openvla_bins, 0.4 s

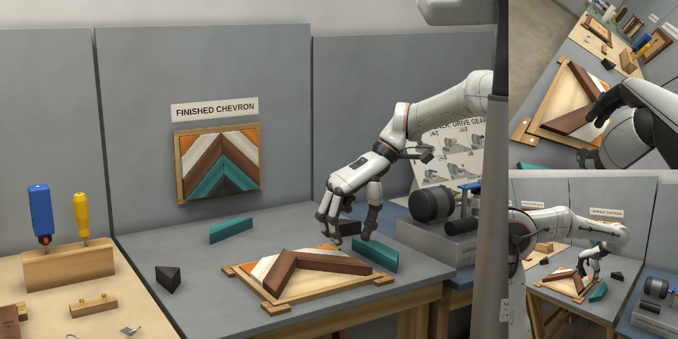R 224 150 1263, -2 96 26, -97 4 -23, 51, tips 21 30 177, 34 102 178, 9 102 178, -14 57 94, -30 55 84. Base. Camera 533, -3 -97 -24

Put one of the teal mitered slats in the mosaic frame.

180 128 155 123 91 116 95 128 128 128 128 128 128 128 128 128 128 128 128 128 128 128 128 128 128
